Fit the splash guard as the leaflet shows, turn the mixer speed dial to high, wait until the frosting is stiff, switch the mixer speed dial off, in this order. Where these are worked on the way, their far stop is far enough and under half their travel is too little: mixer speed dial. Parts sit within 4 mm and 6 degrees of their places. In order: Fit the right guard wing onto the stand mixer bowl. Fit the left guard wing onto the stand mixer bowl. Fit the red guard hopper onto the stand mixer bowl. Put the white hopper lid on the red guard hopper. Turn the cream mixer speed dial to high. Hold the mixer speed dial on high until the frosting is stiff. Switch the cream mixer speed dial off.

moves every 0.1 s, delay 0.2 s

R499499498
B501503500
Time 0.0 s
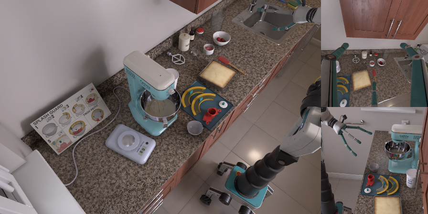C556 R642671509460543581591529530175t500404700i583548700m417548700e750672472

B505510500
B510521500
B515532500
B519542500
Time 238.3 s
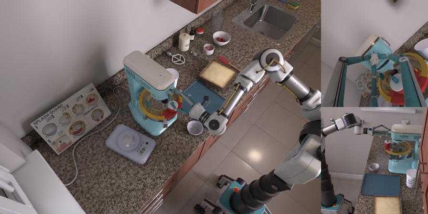C556 R512733427429499570515597517024t500482699i518507699m484507699e613675423

R501500498545500457500t501521493i481482491m512491496
R501500498548501453500t501518495i485486494m509493497
R501500498549501452500t501517495i486487493m508494497e496481467
R501499498549501452500t501518494i484486493m509493497e498491482
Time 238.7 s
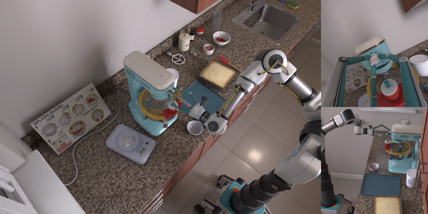C556 R512733427428499570546574549024t500482699i518508699m484506699e611666411

R500499498549501452500t501522492i483485492m510492496e499499495
R501499499549501452500t501524492i480483491m513490495e500501501
R501499498549501452500t501524491i478481489m516489493e499503503
R501499498550500452500t501522492e499501500
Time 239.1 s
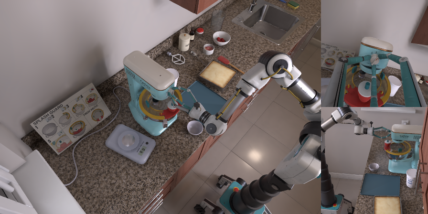C556 R512733427429499570570507571024t500482699i518509699m484507699e611663406

R501499498550500452500t501517494i484484492m509492496e499500498
R501499498550500452500t501515495i486486493m507493497e499500498
R500499498549500452500t501516495i485486493e500501501
R500499498549500452500t501520493i482484492m511491496e500502502
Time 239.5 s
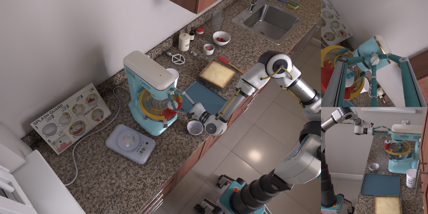C556 R512733427429499570558443558024t500483698i518509699m484507699e611663406

R500499498549500452500t501520493i483483492m512492496e500502503
R500499498544500457500t501520493e500502503
R500499498530500471500t501517494i485484493m509493497
Rt501519494i483482492m512492496
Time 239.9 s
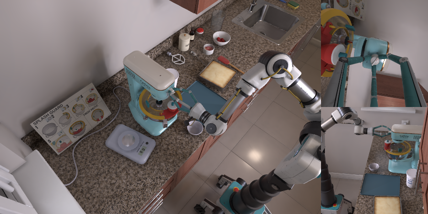C556 R512733427429499570515402514024t500483698i517510699m483508699e611663406

Rt501522492i483477490m517494494
Rt501523492i483473489m522494493
Rt501521493m522495494
Rt500518494i486477491m518496495
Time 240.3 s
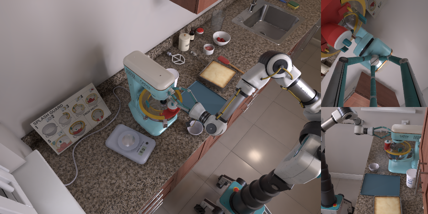C556 R512733427429499570490401488025t500483698i514513699m481505699e611663406

Rt500508498i494491497m508499498
Rt500499500i500501500m499500500
Ri501501500m499501500
Rt500498500i502500500m499501500
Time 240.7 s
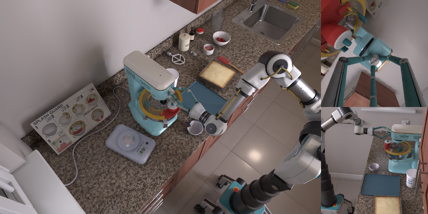C556 R512733427429499570490401488025t500483699i514513699m480505699e611663406

Rt500498500i502500500m498501500
Rt500496500i504501500m496503500
Rt500495500i506500500m497505500
Rt500495500i506499500m499505500
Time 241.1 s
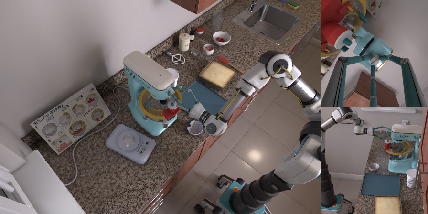C556 R512733427429499570489401488030t500480699i516515699m479506699e611663406

Rt500497501i503498500m501504500
R501499497
R505499493i500499500
R512499487m500501500
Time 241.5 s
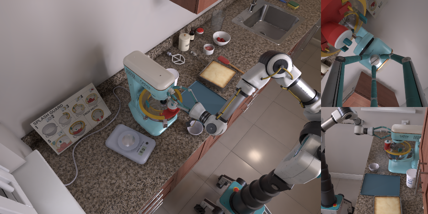C556 R512733427429499570489401488040t500474699i522514699m477512699e611663406

R520499479
R527499473
R532499466
R536499463
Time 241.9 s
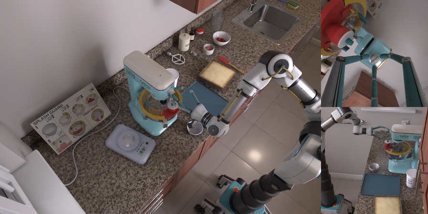C556 R516733423428499570489401488040t500474700i523514699m477513699e611662404

R535499465e498496488
R530499470e498498491
R520499479
hold
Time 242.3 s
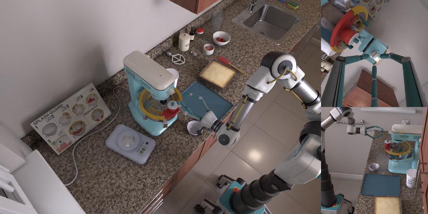C556 R525733413428499570489401488040t500474700i523514699m477513700e611660401

hold
hold
hold
hold
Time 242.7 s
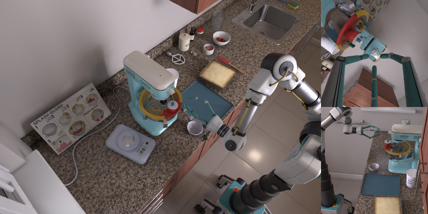C556 R530733408428499570489401488040t500474700i523514699m477513700e610659399

hold
hold
hold
hold
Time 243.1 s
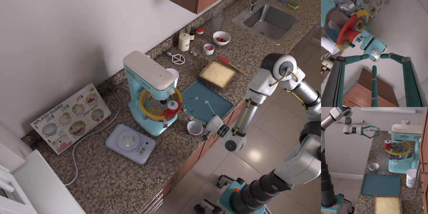C556 R530733408429499570489401488040t500474700i523514699m477513700e610660399

hold
hold
hold
hold
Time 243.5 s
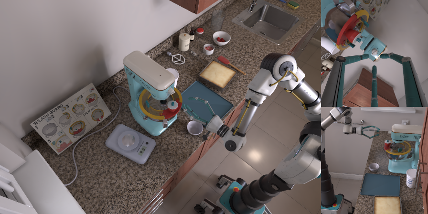C556 R530733408429499570489401488040t500474700i523514699m477513700e610660399

hold
hold
hold
hold
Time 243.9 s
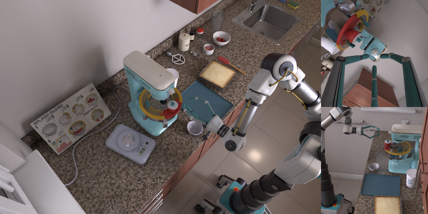C556 R530733408429499570489401488040t500474700i523514699m477513700e610660399

hold
hold
hold
hold
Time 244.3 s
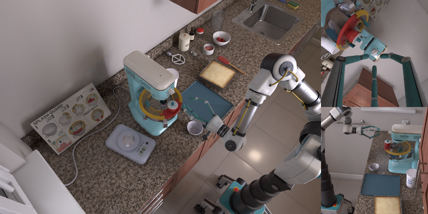C556 R530733408429499570489401488040t500474700i523514699m477513700e610660399

done
